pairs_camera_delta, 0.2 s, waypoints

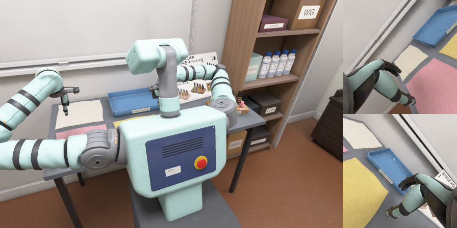R -76 -71 1057, -4 82 57, -39 -54 75, 60, tips 13 3 105, 18 76 105, 4 75 105. L -452 -25 873, -4 83 56, 38 53 -76, 66, tips 13 1 104, 18 -78 105, 3 -77 105. Base. Camera 707, 4 -82 -56

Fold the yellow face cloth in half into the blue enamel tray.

R: position x=+0 y=+10 z=+4 rotation rx=-0.1 ry=+0.0 rz=+0.0 thumb thumb_x=+0 thumb_y=+0 thumb_z=+0 index index_x=+0 index_y=-1 index_z=+0 middle middle_x=+0 middle_y=+0 middle_z=+0 | L: position x=+24 y=+7 z=+19 rotation rx=+0.1 ry=+0.1 rz=-0.1 grip=-10 thumb thumb_x=+0 thumb_y=-10 thumb_z=+1 index index_x=+0 index_y=+6 index_z=+1 middle middle_x=+0 middle_y=+3 middle_z=+0 | base forward=+0 left=+0 turn_left=+0.0
